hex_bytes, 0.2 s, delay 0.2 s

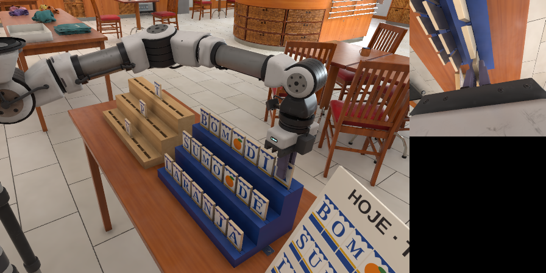R 192 402 506, 0 100 0, 82 0 57, 7. Base. Camera 592, 1 52 85, 100 -2 0

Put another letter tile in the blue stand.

800800800800800800C2E800800800
